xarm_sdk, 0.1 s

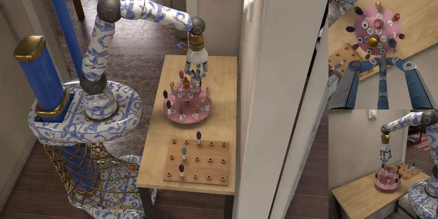R 483 121 1046, 1 0 -100, 88 47 0, 14, tips 0 -16 146, 13 8 146, -12 6 146. Base. Camera 601 -1028 2070, -16 67 -73, 99 15 -9
arm.set_servo_cartesian([483.2, 121.5, 1046.4, 179.7, 0.1, 118.0])
arm.set_gripper_position(82)
arm.move_thumb(0.0, -15.6, 145.9)
arm.move_index(13.0, 7.6, 145.9)
arm.move_middle(-12.5, 6.0, 146.4)
base.move(0.0, 0.0, 0.0)

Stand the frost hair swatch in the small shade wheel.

arm.set_servo_cartesian([481.9, 120.7, 1041.7, 180.0, 0.2, 118.0])
arm.set_gripper_position(1)
arm.move_thumb(0.0, -8.6, 142.9)
arm.move_index(3.4, 1.8, 141.0)
arm.move_middle(-3.1, -0.5, 141.3)
base.move(0.0, 0.2, 0.0)
